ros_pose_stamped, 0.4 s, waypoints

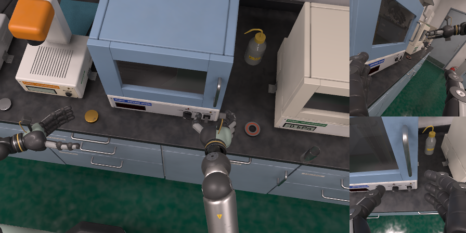R 548 -492 326, 82 5 -57, 3 -100 -4, 69, tips 0 -49 145, 23 37 146, 0 37 146, -23 37 146. L 463 -39 279, 45 -89 -8, -83 -45 32, 126, tips 0 76 145, 23 -74 147, 0 -74 147, -23 -74 147. Camera 93 -435 1378, 39 6 -92, 15 -99 0
right_pose: {position: {x: 0.5483, y: -0.4917, z: 0.3259}, orientation: {x: -0.885, y: -0.005, z: -0.465, w: 0.025}}
right_gripper: {position: 0.0685}
right_thumb: {thumb_x: 0.0000, thumb_y: -0.0493, thumb_z: 0.1448}
right_index: {index_x: 0.0230, index_y: 0.0370, index_z: 0.1465}
right_middle: {middle_x: 0.0000, middle_y: 0.0370, middle_z: 0.1465}
right_ring: {ring_x: -0.0230, ring_y: 0.0370, ring_z: 0.1465}
left_pose: {position: {x: 0.4633, y: -0.0392, z: 0.2794}, orientation: {x: 0.679, y: -0.277, z: 0.514, w: 0.446}}
left_gripper: {position: 0.1261}
left_thumb: {thumb_x: 0.0000, thumb_y: 0.0758, thumb_z: 0.1449}
left_index: {index_x: 0.0230, index_y: -0.0741, index_z: 0.1465}
left_middle: {middle_x: 0.0000, middle_y: -0.0741, middle_z: 0.1465}
left_ring: {ring_x: -0.0230, ring_y: -0.0741, ring_z: 0.1465}

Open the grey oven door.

right_pose: {position: {x: 0.5607, y: -0.4950, z: 0.3252}, orientation: {x: -0.882, y: 0.009, z: -0.471, w: 0.024}}
right_gripper: {position: 0.0433}
right_thumb: {thumb_x: 0.0000, thumb_y: -0.0333, thumb_z: 0.1449}
right_index: {index_x: 0.0230, index_y: 0.0259, index_z: 0.1464}
right_middle: {middle_x: 0.0000, middle_y: 0.0259, middle_z: 0.1464}
right_ring: {ring_x: -0.0230, ring_y: 0.0259, ring_z: 0.1464}
left_pose: {position: {x: 0.4625, y: -0.0391, z: 0.2798}, orientation: {x: 0.678, y: -0.277, z: 0.514, w: 0.446}}
